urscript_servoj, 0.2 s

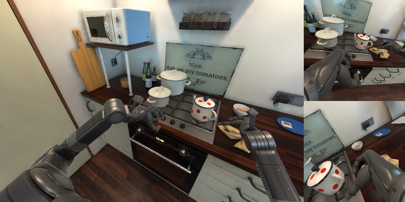R joints 41 11 -29 83 6 -51 95, 681 -77 133, 56 67 -48, 77 -64 0, 46, tips 7 -26 116, 20 32 101, 5 37 105, -12 91 122, -27 93 108. L joints 12 51 0 134 60 -69 69, 410 197 187, 16 -72 -68, -98 -21 -1, 26, tips 16 -19 106, 16 -76 107, 6 -43 74, -10 -40 66, -21 -39 59. Torso joints 371. Base. Head 31 34. Camera 69 47 567, 71 43 -56, 51 -86 0
servoj([0.7180, 0.1996, -0.5035, 1.4565, 0.1025, -0.8888, 1.6568]) # right
rq_move(133) # right
set_thumb([0.007, -0.026, 0.116]) # right
set_index([0.020, 0.032, 0.101]) # right
set_middle([0.005, 0.037, 0.105]) # right
set_ring([-0.012, 0.091, 0.122]) # right
set_little([-0.027, 0.093, 0.108]) # right
servoj([0.2136, 0.8824, -0.0031, 2.3422, 1.0407, -1.1963, 1.2052]) # left
rq_move(186) # left
set_thumb([0.016, -0.019, 0.106]) # left
set_index([0.016, -0.076, 0.107]) # left
set_middle([0.006, -0.043, 0.074]) # left
set_ring([-0.010, -0.040, 0.066]) # left
set_little([-0.021, -0.039, 0.059]) # left
set_torso([0.371])
set_base([0.000, 0.000, 0.0000])
set_head([0.5403, 0.5935])

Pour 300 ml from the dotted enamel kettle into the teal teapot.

servoj([0.7651, 0.1983, -0.5732, 1.3754, 0.0925, -0.8243, 1.7251]) # right
rq_move(132) # right
set_index([0.020, 0.033, 0.101]) # right
set_middle([0.005, 0.038, 0.106]) # right
set_ring([-0.012, 0.091, 0.121]) # right
set_little([-0.028, 0.095, 0.107]) # right
servoj([0.2149, 0.8826, -0.0033, 2.3438, 1.0411, -1.1975, 1.2067]) # left
rq_move(187) # left
set_index([0.016, -0.076, 0.108]) # left
set_ring([-0.010, -0.040, 0.065]) # left
set_base([0.000, 0.000, -0.0001])
set_head([0.5392, 0.5935])
